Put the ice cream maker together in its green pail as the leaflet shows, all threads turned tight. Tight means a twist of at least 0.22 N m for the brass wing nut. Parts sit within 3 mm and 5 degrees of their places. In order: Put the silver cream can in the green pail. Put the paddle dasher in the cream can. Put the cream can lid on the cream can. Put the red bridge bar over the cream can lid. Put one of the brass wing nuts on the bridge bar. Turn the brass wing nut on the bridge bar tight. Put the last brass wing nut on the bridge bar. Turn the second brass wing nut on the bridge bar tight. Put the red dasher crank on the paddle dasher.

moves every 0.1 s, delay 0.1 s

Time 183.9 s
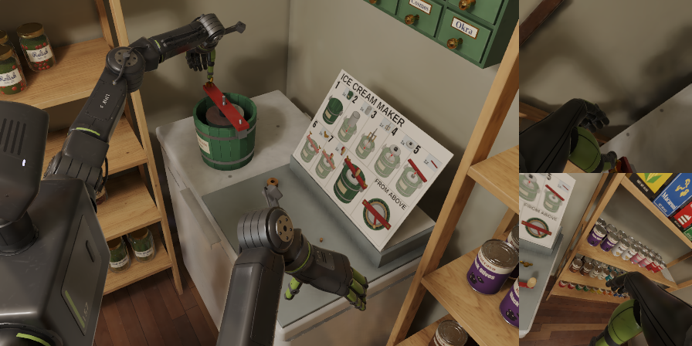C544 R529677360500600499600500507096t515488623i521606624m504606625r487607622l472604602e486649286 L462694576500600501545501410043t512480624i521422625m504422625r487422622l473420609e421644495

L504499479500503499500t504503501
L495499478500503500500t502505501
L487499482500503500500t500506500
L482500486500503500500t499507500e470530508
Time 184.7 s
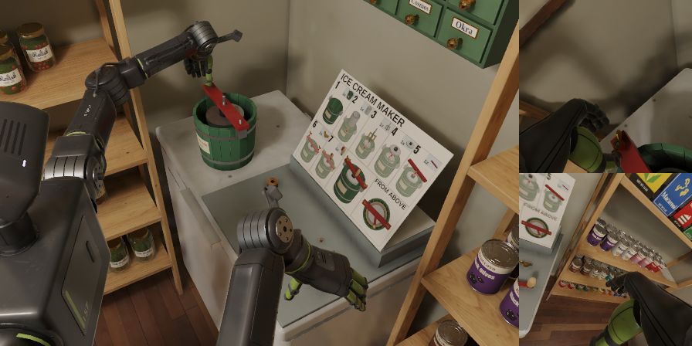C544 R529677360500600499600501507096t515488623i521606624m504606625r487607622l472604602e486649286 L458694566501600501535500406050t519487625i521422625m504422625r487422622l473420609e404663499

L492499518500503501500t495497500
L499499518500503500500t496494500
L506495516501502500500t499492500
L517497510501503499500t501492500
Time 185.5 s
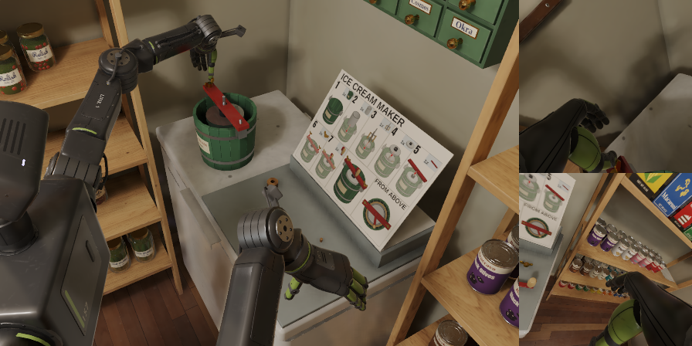C544 R529677360500600499600501507096t515488623i521606624m504606625r487607622l472604602e486649286 L463695576500600500527500404043t511480624i521422625m504422625r487422622l473420609e415646496

L500498478500503500500t504503500
L491500478500503500500t502505500e472526507
L485500483500504500500t501506500e475549508
Re501501502 L482501489499504500500t499507500e487568504
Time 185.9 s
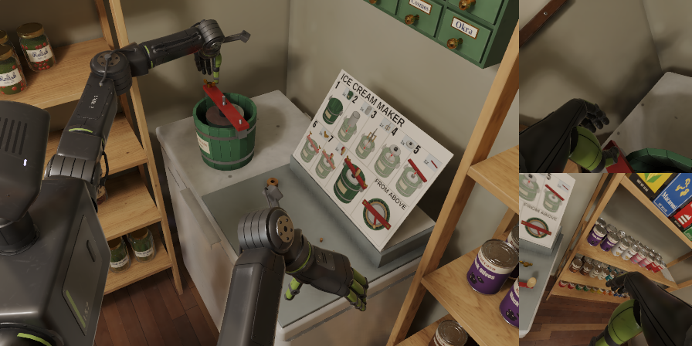C544 R529677360500600499600501507096t515488623i521606624m504606625r487607622l472604602e486649286 L465695568500600501522501402042t518479624i521422625m504422625r487422622l473420609e405657499

L479501497499503500500t497506500
L480501504499503501500t496505500
L482501512500503501500t495503500
L489501518500504501500t494501500
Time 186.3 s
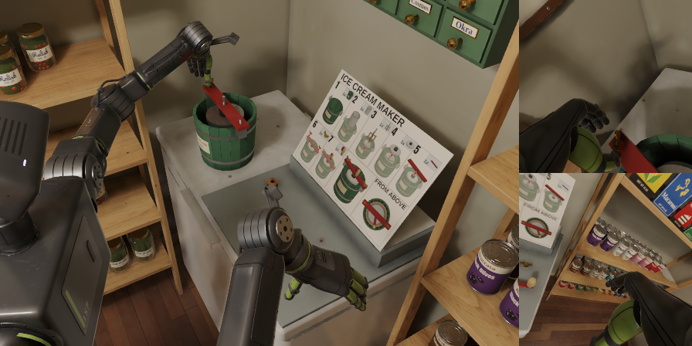C544 R529677360499600499600501507096t515488623i521606624m504606625r487607622l472604602e486649286 L459695567501600500517500401049t519486624i521422625m504422625r487422622l473420609e405673498

L499500518500504501500t494497500
L503499515501503500500t496494500
L502498513t499492500
L509497509501501499500t502492501
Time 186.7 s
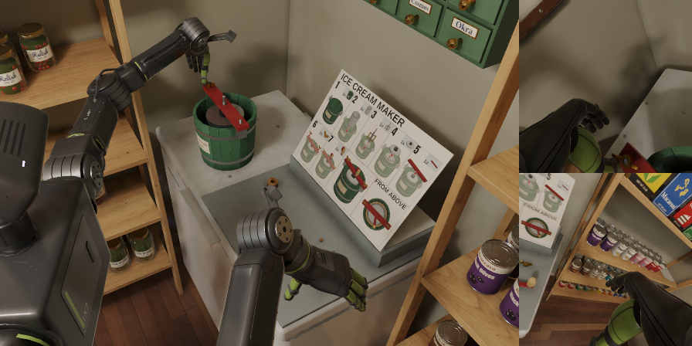C544 R529677360500600499600500507096t515488623i521606624m504606625r487607622l472604602e486649286 L458695574500600500512500401053t511491624i521422625m504422625r487422622l473420609e404662499

L519495503501502499500t503492501
L523497495500503499500t504494500
L520498488500504500500t505496500
L511498482500503500500
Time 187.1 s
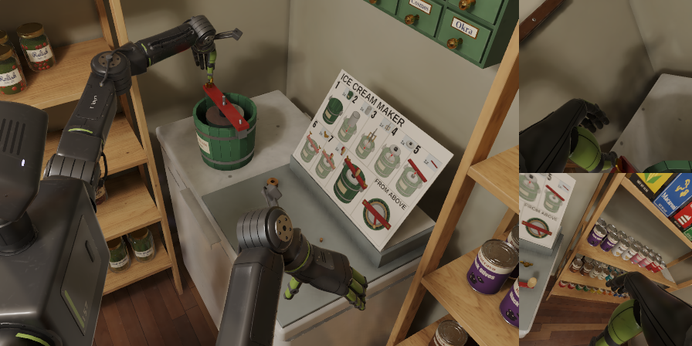C544 R529677360500600499600500507096t515488623i521606624m504606625r487607622l472604602e486649286 L465695576500600500508500400043t512480624i521422625m504422625r487422622l473420609e411648497

L502499479500503500500t504502500e484510503
L493500481500503500500t502504500e479526505
L488501487500502500500t501506500e486545506
L493501490500502500500t499507500e498553503
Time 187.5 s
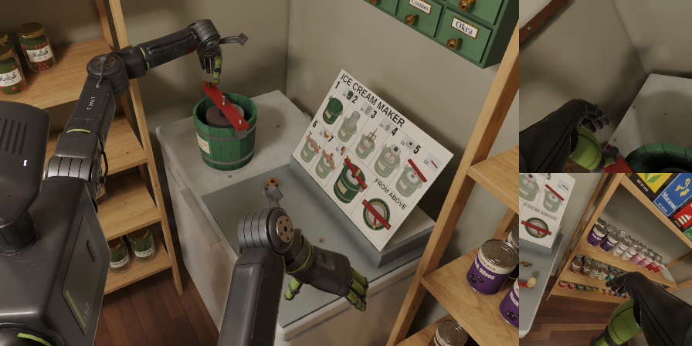C544 R529677360500600499600500507096t515488623i521606624m504606625r487607622l472604602e486649286 L467695569500600500503500400042t518479624i521422625m504422625r487422622l473420609e404659499

L496500491500502500500t498506500e505545499
L493500492500502501500t497505500e503534497
L486500497500501501500
L485500501499502500500t496503500
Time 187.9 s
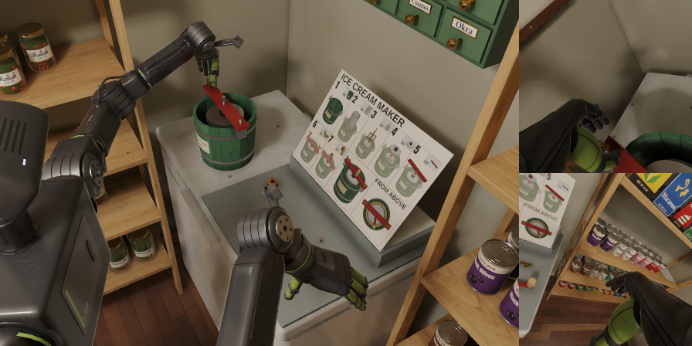C544 R530677360499600499600501507096t515488623i521606624m504606625r487607622l472604602e486649286 L465695567500600501501501400047t518484624i521422625m504422625r487422622l473420609e405674498

R498498499 L489500502
Lt496500500
Lt496498500
hold
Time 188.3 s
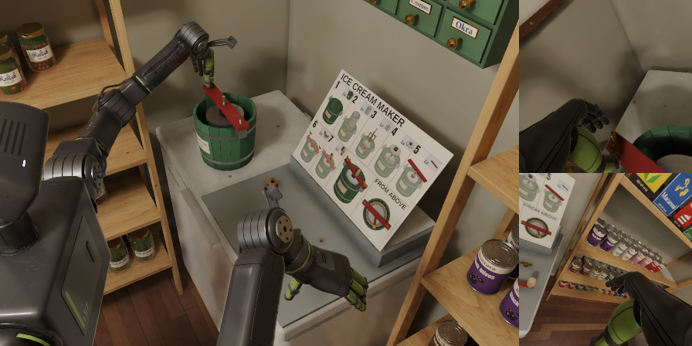C544 R529677360500600499600500507096t515488623i521606624m504606625r487607622l472604602e486649286 L461695567501600500499500400050t516487624i521422625m504422625r487422622l473420609e405676498

Lt496497500
hold
Lt497497500i500504500
Li501507501
